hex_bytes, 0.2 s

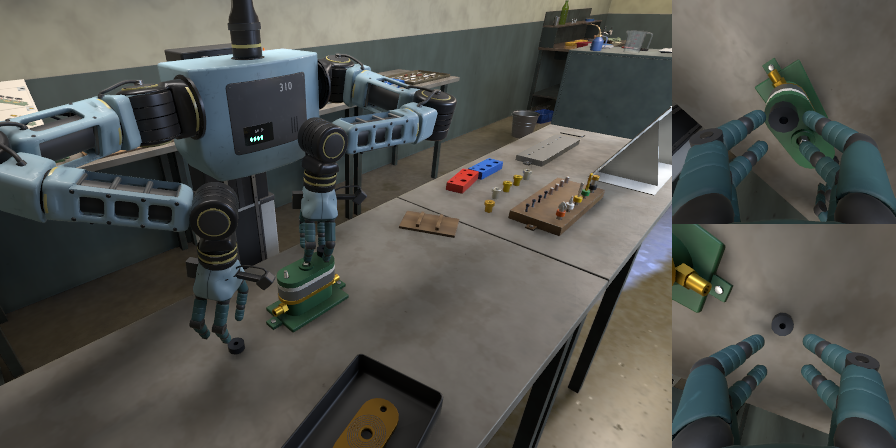R -203 488 526, -11 99 2, -19 0 -98, 37, tips 19 -27 131, 19 27 131, -19 27 131, -19 -27 131. L -48 436 677, -10 99 -2, 20 0 -98, 36, tips 18 26 131, 19 -26 131, -19 -25 131, -19 25 131. Base. Camera 554, -1 49 87, 100 2 0

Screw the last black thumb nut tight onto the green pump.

800800800800800800AA880080080080080080080080080080080080081A8668037627E7277AEA800800800800800800800800800800800800800800800
